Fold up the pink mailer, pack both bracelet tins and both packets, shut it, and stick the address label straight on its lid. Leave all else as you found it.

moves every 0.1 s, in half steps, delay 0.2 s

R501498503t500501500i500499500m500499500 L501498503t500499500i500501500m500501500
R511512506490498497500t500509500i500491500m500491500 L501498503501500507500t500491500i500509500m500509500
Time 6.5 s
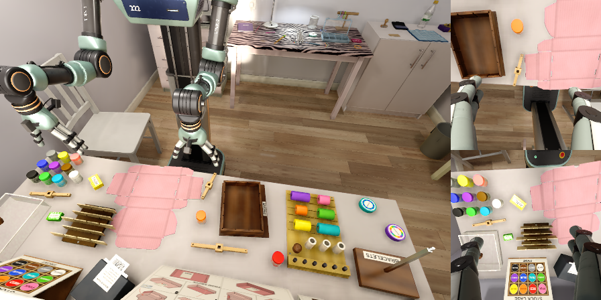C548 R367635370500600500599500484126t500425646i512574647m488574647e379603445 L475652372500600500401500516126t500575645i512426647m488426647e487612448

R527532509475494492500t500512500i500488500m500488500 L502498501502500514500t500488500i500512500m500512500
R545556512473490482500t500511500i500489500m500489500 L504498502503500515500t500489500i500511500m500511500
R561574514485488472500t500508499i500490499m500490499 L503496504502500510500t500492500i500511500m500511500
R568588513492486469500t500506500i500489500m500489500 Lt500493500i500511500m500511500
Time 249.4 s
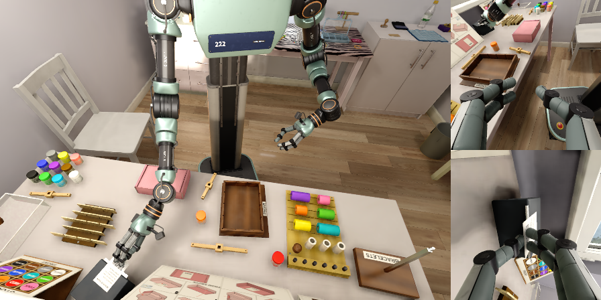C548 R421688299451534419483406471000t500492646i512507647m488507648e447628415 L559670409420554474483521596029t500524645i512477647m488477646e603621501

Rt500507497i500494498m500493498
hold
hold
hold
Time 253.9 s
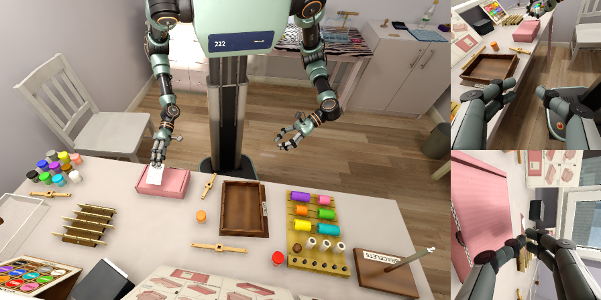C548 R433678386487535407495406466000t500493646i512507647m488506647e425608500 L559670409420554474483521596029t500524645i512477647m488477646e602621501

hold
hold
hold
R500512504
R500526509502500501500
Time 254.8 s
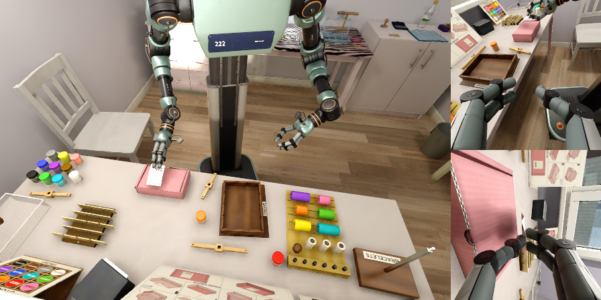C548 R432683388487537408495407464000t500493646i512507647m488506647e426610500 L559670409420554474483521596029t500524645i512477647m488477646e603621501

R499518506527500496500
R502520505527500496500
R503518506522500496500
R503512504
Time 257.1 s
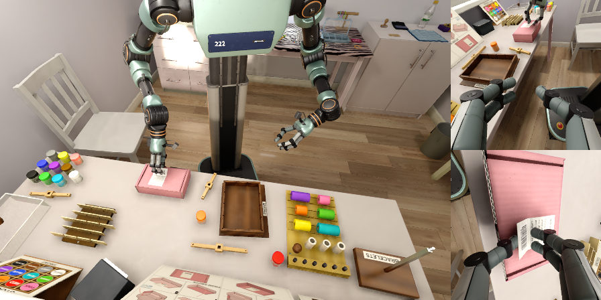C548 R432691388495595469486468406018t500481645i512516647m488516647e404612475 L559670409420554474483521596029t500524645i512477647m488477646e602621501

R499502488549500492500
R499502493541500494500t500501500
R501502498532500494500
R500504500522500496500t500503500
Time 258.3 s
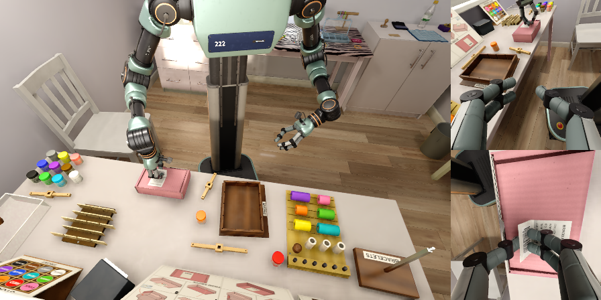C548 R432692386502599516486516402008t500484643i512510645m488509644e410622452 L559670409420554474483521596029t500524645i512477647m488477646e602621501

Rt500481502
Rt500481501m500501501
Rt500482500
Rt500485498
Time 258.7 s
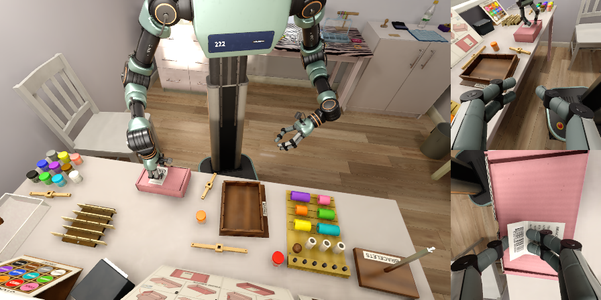C548 R432692386502599516486516402028t500464645i512508644m488508643e410622452 L559670409420554474483521596029t500524645i512477647m488477646e603621501

Rt500496498
Rt500504499
hold
hold
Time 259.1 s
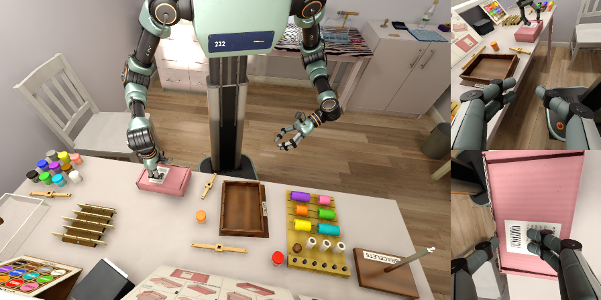C548 R432692386502599516485516402039t500453643i512509644m488509644e410622453 L559670409420554474483521596029t500524645i512477647m488477646e603621501

hold
R500490518492504503500
R500482534483508502500
R505484550480506503500t500501501
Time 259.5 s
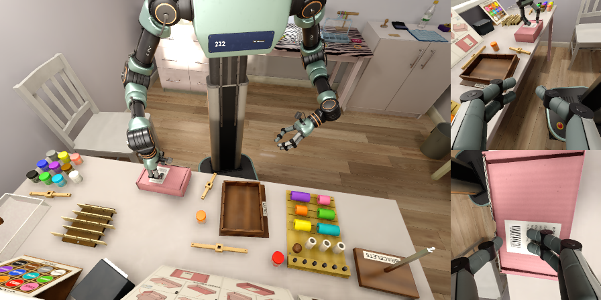C548 R432692387502599514484514402036t500457644i512510644m488509644e409621454 L559670409420554474483521596029t500524645i512477647m488477646e603621501

R509494552483504502500t500500501
R509506539487502502500t500499501
R505514521493500501500t500498501
R503518504
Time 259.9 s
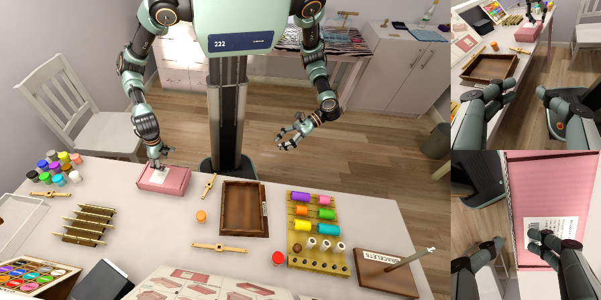C548 R433690396500600501481501402036t500456645i512510645m488510645e403615466 L559670409420554474483521596029t500524645i512477647m488477646e602621501

R498516495
R499510493
Ri500503501m500502501
Ri500504502m500504502
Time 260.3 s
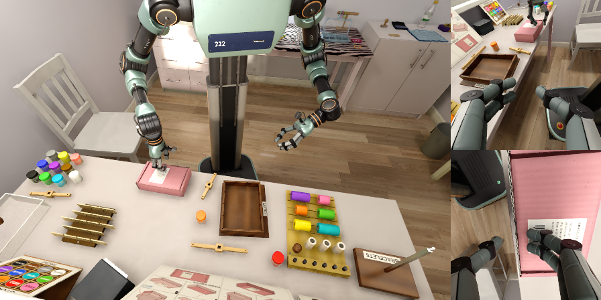C548 R434693396500600500481500402036t500455645i512508643m488507643e405616467 L559670409420554474483521596029t500524645i512477647m488477646e602621501

hold
R500500500
R498488495503500499500
R496476487505500498500m500503501
R492476467507500499500i500501500m500501500
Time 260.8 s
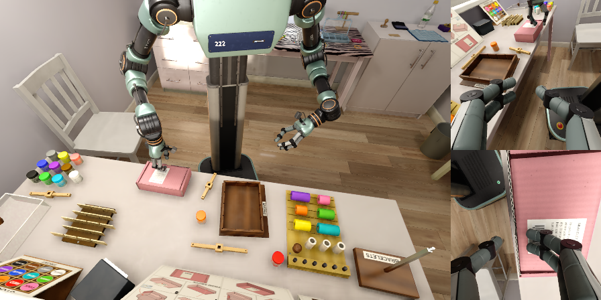C548 R434692396500600501481501402038t500455645i512510645m488510645e404616467 L559670409420554474483521596029t500524645i512477647m488477646e602621501

R491486452510500498500m500499500
R491494443510500498500i500499500
R491498448510500498500
R493508462
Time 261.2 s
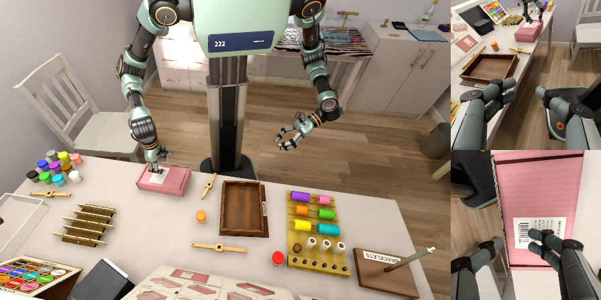C548 R432689388501600506481506402039t500455645i512511645m488510645e404617460 L559670409420554474483521596029t500524645i512477647m488477646e603621501

R497516480503500499500
R497516492
R497510492
R498506495
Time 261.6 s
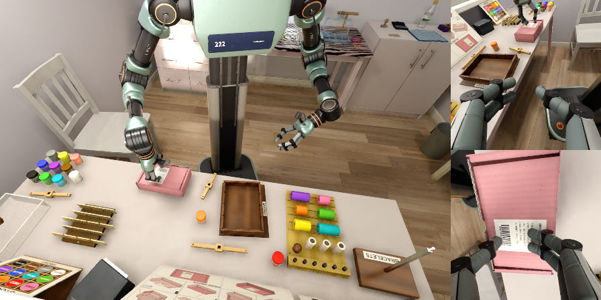C548 R431692381502599510481511402038t500455645i512510645m488510645e409622451 L559670409420554474483521596029t500524645i512477647m488477646e603621501

Ri500503501m500502501
Rm500504501
hold
R501498503
R502482510495500502500
R501464521485500503500i500502501m500501501
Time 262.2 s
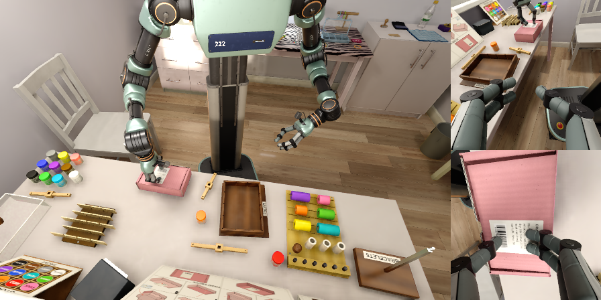C548 R431692381502599510481510402036t500455645i512508644m488508643e409622451 L559670409420554474483521596029t500524645i512477647m488477646e602621501

R505448543472500506500
R509442561462500507500
R512438572458500507500
R516442569461500507500
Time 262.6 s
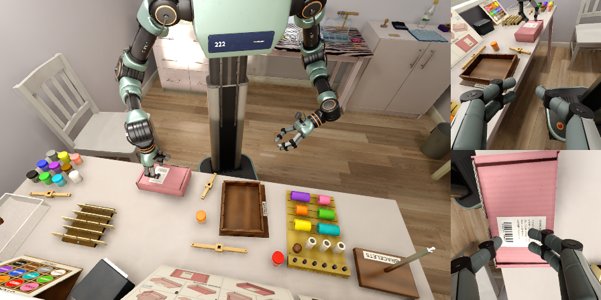C548 R431685386499600496481496402039t500455645i512511645m488510645e397610462 L559670408420554474483521596029t500524645i512477647m488477646e603621501

R516454556468500506500
R511466540476500503500
R505482521486500502500
R503492508
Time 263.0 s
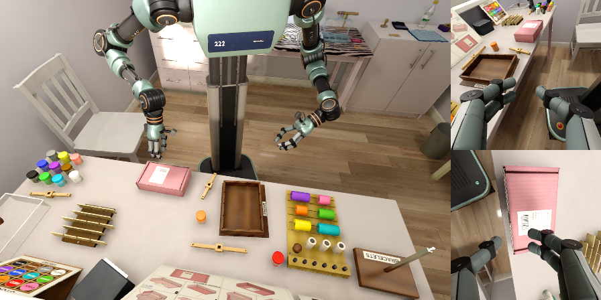C548 R434674398494595470482470406038t500455645i512511645m488510645e386592471 L559670409420554474483521596029t500524645i512477647m488477646e602621501

hold
hold
hold
R500500500
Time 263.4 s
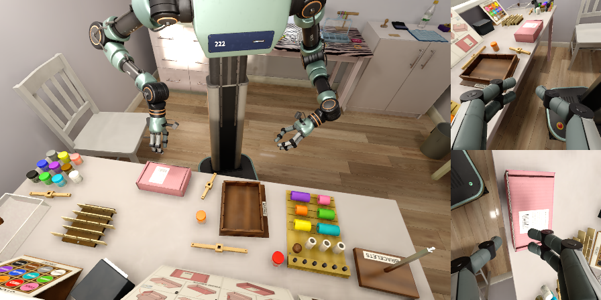C548 R434672400494594466482466408038t500455645i512511645m488510645e386590472 L559670409420554474483521596029t500524645i512477647m488477646e603621501

hold
hold
hold
hold
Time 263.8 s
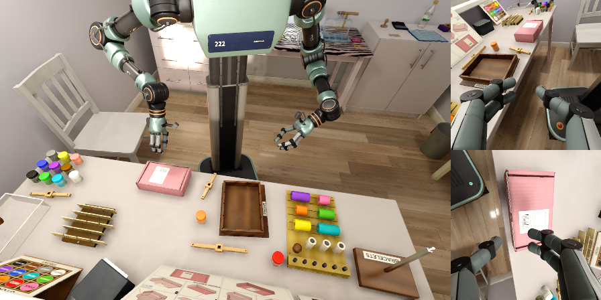C548 R434672399494594466482466408038t500455645i512511645m488510645e386590472 L559670409420554474483521596029t500524645i512477647m488477646e603621501

hold
hold
hold
hold
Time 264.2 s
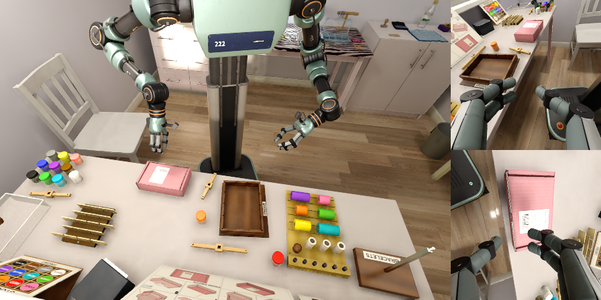C548 R434672399494594466482466408038t500455645i512511645m488510645e386590472 L559670409420554474483521596029t500524645i512477647m488477646e603621501

done
